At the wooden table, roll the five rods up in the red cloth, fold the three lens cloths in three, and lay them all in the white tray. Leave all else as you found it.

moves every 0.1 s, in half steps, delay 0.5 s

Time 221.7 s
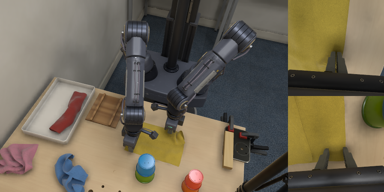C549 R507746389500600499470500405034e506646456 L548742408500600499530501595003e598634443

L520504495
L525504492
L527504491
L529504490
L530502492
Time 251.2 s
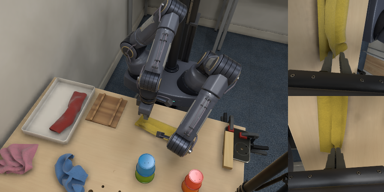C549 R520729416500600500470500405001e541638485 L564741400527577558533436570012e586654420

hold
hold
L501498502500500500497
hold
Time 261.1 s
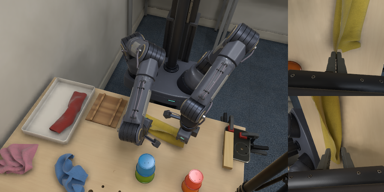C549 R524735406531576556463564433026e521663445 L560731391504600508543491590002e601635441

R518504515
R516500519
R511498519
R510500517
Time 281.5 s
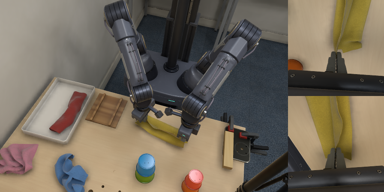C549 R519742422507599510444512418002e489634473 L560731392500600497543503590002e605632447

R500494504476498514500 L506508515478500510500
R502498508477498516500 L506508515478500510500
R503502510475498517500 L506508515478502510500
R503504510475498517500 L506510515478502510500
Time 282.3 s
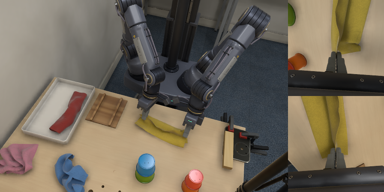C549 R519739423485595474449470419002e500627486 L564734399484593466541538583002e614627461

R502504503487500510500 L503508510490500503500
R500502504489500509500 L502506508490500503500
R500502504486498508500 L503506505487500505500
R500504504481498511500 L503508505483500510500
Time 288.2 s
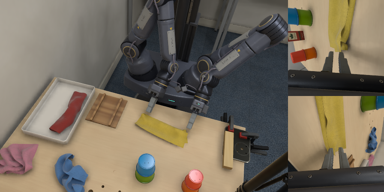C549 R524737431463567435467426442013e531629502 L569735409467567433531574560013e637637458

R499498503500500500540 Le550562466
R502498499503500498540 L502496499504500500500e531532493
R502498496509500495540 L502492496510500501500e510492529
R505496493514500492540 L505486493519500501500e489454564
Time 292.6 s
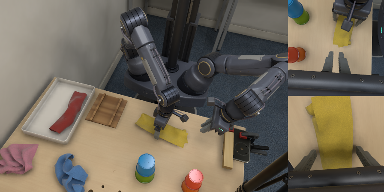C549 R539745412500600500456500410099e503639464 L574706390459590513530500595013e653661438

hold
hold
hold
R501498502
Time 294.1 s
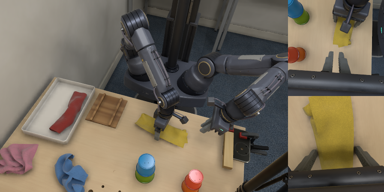C549 R539746411500600500455500411096e504640463 L574706390459590513530500595013e653661438

R499500503
R499500503500500500497
hold
R499498503499500498497
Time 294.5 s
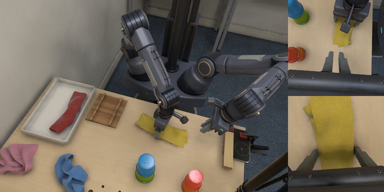C549 R539746411500600500455500411087e504640463 L574706390459590513530500595013e653661438

hold
R498498501500500500497
hold
R498498501500500500497
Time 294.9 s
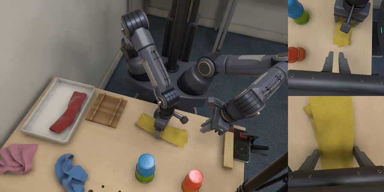C549 R539746412500600500455500411084e504640463 L574706390459590513530500595013e653661438

hold
R499500503500500500497
hold
R499498503500500500497
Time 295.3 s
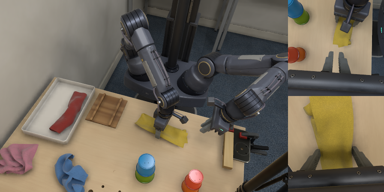C549 R539746411500600500455500411078e503640463 L574706390459590513530500595013e653661438

hold
R499498503500500500497
hold
R500500500498500501497
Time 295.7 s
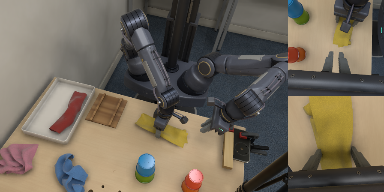C549 R539746412500600501455500411069e503640463 L574706390459590513530500595013e653661438

hold
R499500503500500500497
hold
R498498501499500498497
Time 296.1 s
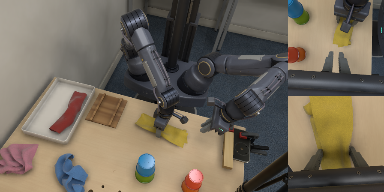C549 R539746412500600501455500411066e503640463 L574706390459590513530500595013e653661438

hold
R498500501500500500497
hold
R499498503500500500497
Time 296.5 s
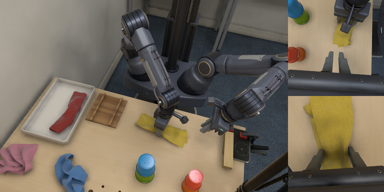C549 R539746412500600500455500411060e504640463 L574706390459590513530500595013e653661438

hold
R499498503500500500497
hold
R500500500498500501497
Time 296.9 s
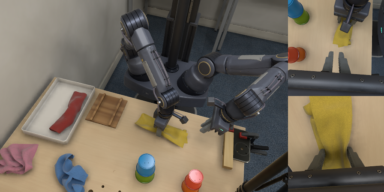C549 R539746412500600500455500411054e503640463 L574706390459590513530500595013e653661438

hold
R499500503500500500497
hold
hold
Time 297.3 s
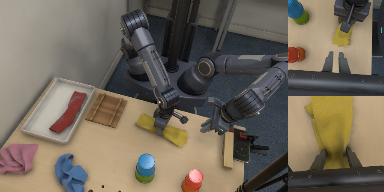C549 R539746412500600501455500411048e503640463 L574706390459590513530500595013e653661438

hold
hold
hold
R498498501500500500503
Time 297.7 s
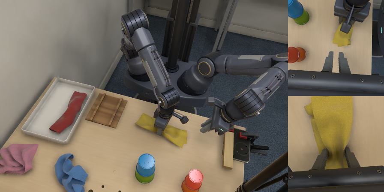C549 R539746412500600500455500411043e504640463 L574706390459590513530500595013e653661438

hold
hold
R499500503
R499500503499500498497
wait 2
R499498503498500501496
hold
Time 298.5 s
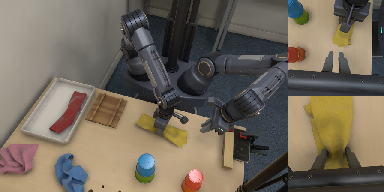C549 R539746411500600501455500411046e503640463 L574706390459590513530500595013e653661438

R498498501500500500503
hold
hold
R501500502
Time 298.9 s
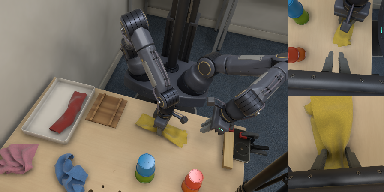C549 R539746412500600500455500411042e503640463 L574706390459590513530500595013e653661438

hold
hold
hold
R499498503500500500530
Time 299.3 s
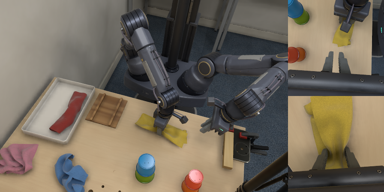C549 R539746412500600500455500411045e503640463 L574706390459590513530500595013e653661438

hold
hold
hold
hold
R498500501
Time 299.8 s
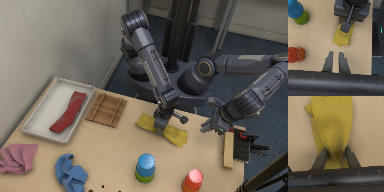C549 R539746412500600500455500411051e503640463 L574706390459590513530500595013e653661438

R498496501
R497486502
R496476505
R496466505
R495462503
R495460503
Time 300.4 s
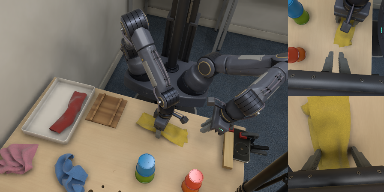C549 R539746412500600500455500411075e503640463 L574706390459590513530500595013e653661438

R495464503
R497472502
R497484502
hold
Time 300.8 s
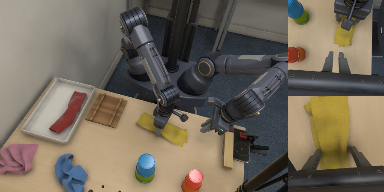C549 R539741412500600500455500411075e502638466 L574706390459590513530500595013e653661438

hold
R498498501
hold
R498498501500502500495
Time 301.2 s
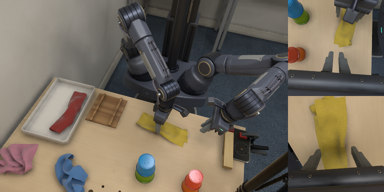C549 R538734412500600500455500411075e500636469 L574706390459590513530500595013e653661438

R498500504500508500500
R496500505500516500500
R492500507498526501500
R491500508498534501495
R489500509500536500500
R487502510500536500495
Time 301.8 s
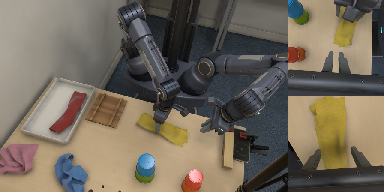C549 R538734412500600500453500412075e500636469 L574706390459590513530500595013e653661438

R485502511500538500500
R484502512499538498495
R484502512499538498500
R482502513500538500495e508494514
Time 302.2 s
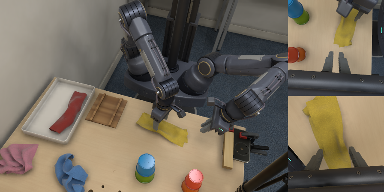C549 R536734413500600500435500424065e501635470 L574706390459590513530500595013e653661438

R484502512500540500500
R484502512500538500495
R483502510500538500500
R482502513500538500495
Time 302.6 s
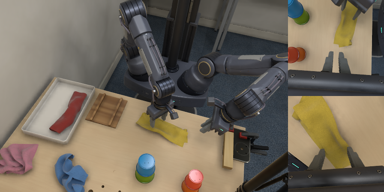C549 R533735415500600500417500444055e501633473 L574706390459590513530500595013e653661438

R484502512500536500500
R484502512500538500500
R484504512500538500500
R484504512500538500500
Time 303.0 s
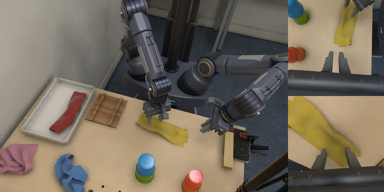C549 R530736417500600500405500470045e502632476 L574706390459590513530500595013e652662438

R484502512500538500500
R485502511500538500500
R486500508498538501500
R490500506500536500500
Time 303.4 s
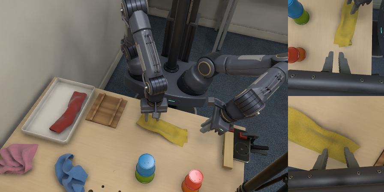C549 R526736419500600500400500497040e503631478 L574706390459590513530500595013e652662438

R492500507500532500500
R492502507500524500500
R494500506500518500500
R498498504500510500500
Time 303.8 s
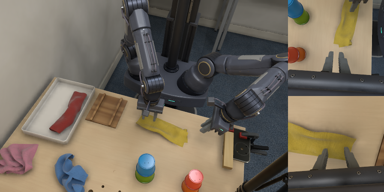C549 R523737421500600500403500525040e504630480 L574706390459590513530500595013e652662438

hold
hold
R498500501
hold
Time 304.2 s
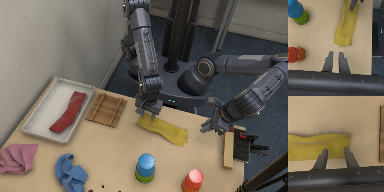C549 R522737422500600500410500543040e505630481 L574706390459590513530500595013e652662438

hold
R499504503
R499510503
R499516503499502498500
R500520504
R500522504
R500522504
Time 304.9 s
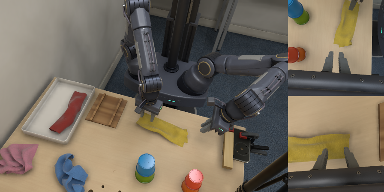C549 R522738422500600500410500544040e505630481 L574706390459590513530500595013e652662438

R500518504
R499510503
R499504503
R498502501500500500497
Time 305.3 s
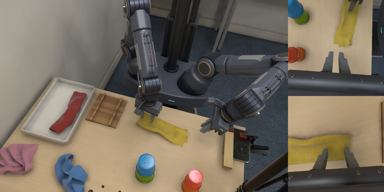C549 R522742422500600500411501545040e506631479 L574706390459590513530500595013e652662438

hold
hold
R499498503
hold
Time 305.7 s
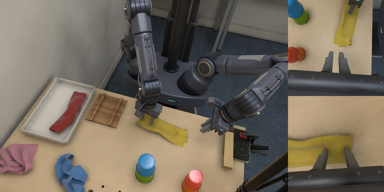C549 R522745423500600500411501545040e506631477 L574706390459590513530500595013e652662438

hold
hold
hold
R498502501
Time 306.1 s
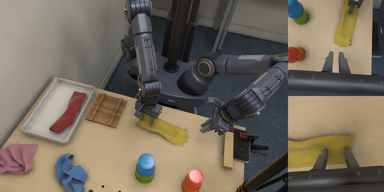C549 R522745423500600500411500545037e507632477 L574706390459590513530500595013e652662438

R498506501
R501506502
R501506502
hold
R499504503
hold
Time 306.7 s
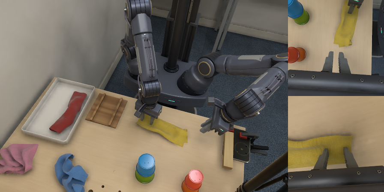C549 R522745423500600500411500545037e507632476 L574706390459590513530500595013e652662438

hold
hold
R499504503500500500496
hold
hold
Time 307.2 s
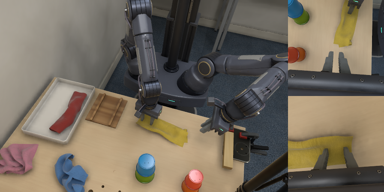C549 R522746423500600500411500545037e507632476 L574706390459590513530500595013e652662438

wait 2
R499504503500500500496
hold
R499504503500500500496
hold
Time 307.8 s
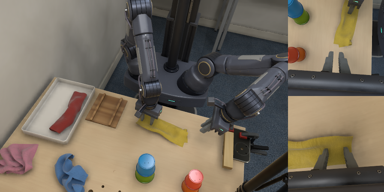C549 R522746423500600500411500545033e507632476 L574706390459590513530500595013e652662438

R499504503499500498496
hold
R499504503500500500496
hold
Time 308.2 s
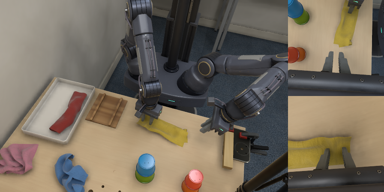C549 R522746423499600500411499545027e507632476 L574706390459590513530500595013e652662438

R501504502500500500496
hold
R499504503499500498496
hold
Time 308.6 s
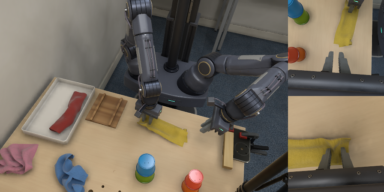C549 R522746423499600500410499545020e507632476 L574706390459590513530500595013e652662438

R498504501500500500497
hold
R501504502500500500497
hold
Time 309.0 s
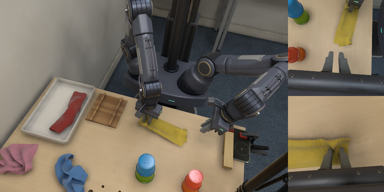C549 R522746423499600500410499545013e507632476 L574706390459590513530500595013e652662438

R499504503499500498497
hold
R499504503500502500497
hold
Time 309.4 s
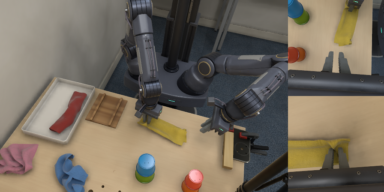C549 R522746423499600500410499545008e507632476 L574706390459590513530500595013e652662438

R499504503500500500500
R499504503500500500504
hold
hold
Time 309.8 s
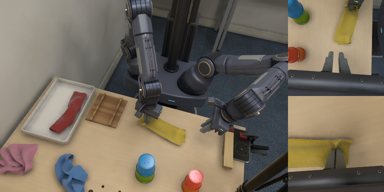C549 R523746423499600500411499545002e507632476 L574706390459590513530500595013e652662438

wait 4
R499504503499500498538
hold
hold
hold
R498502504
hold
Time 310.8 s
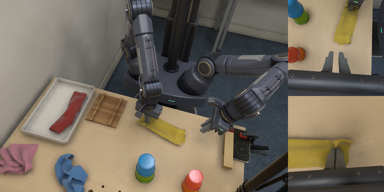C549 R523746423499600500411500545002e507632476 L574706390459590513530500595013e652662438

hold
R498504504
hold
hold
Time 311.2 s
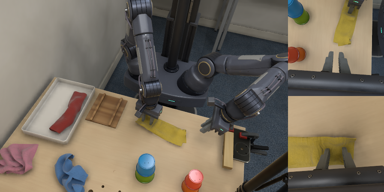C549 R523745422500600500411500545039e507632476 L574706390459590513530500595013e652662438

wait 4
R497502502
hold
hold
hold
R499498503
R498494504499498498500
R494490506499496498500
R492484507499496498500
R488486507499498498500
R484490509499498498500
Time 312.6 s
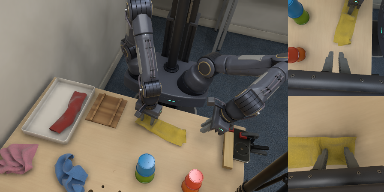C549 R523745423500600500411500545040e507632476 L574706390459590513530500595013e652662438

R481494511499498498500
R483496510498498497500
R485496506
R491498505499498498500
